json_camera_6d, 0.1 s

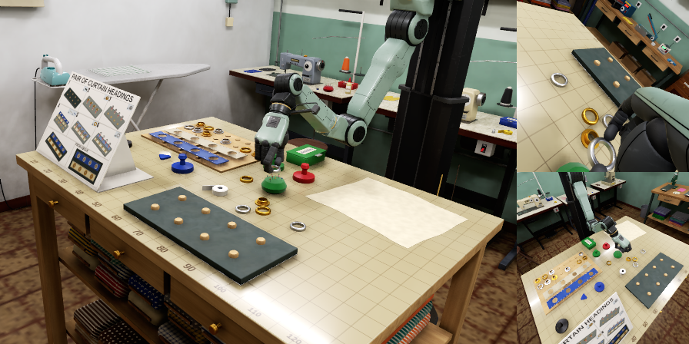R 43 -6 1389, -7 92 39, -40 33 -85, 22, tips 22 28 129, 23 84 131, 8 54 78, -13 50 69. Base. Camera 595, 7 -92 -37
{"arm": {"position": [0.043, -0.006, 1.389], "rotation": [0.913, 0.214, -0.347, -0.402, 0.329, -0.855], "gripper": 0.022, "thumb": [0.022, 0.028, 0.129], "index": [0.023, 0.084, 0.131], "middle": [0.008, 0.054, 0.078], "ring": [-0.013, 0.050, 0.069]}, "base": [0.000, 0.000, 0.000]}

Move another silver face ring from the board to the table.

{"arm": {"position": [0.059, 0.016, 1.342], "rotation": [0.960, 0.166, -0.226, -0.271, 0.344, -0.899], "gripper": 0.007, "thumb": [0.022, 0.031, 0.127], "index": [0.023, 0.079, 0.130], "middle": [0.008, 0.053, 0.079], "ring": [-0.013, 0.050, 0.069]}, "base": [0.000, 0.000, 0.000]}
